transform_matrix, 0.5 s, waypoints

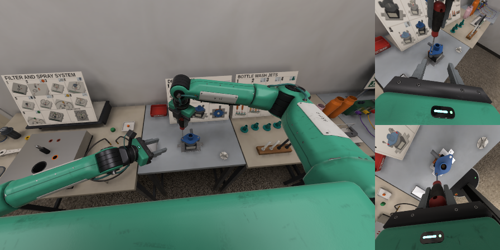R 537 -20 1101, 1 0 -100, -65 -76 -1, 33. L 438 90 1074, 48 -72 -50, -83 -56 1, 55. Base. Head -5 53. Camera 130 -6 1621, 60 -6 -80, -9 -100 0
right matrix: 0.759 -0.651 0.006 0.537 -0.651 -0.759 0.002 -0.020 0.003 -0.006 -1.000 1.101; gripper: 0.033
left matrix: 0.291 -0.828 0.479 0.438 -0.410 -0.560 -0.720 0.090 0.865 0.013 -0.502 1.074; gripper: 0.055
base: 0.000 0.000 0.000
head: -0.094 0.920

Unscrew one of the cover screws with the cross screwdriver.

right matrix: 0.968 -0.250 0.006 0.538 -0.250 -0.968 0.006 -0.020 0.004 -0.007 -1.000 1.096; gripper: 0.000
left matrix: 0.290 -0.828 0.479 0.438 -0.410 -0.560 -0.720 0.090 0.865 0.012 -0.502 1.074
head: -0.097 0.918
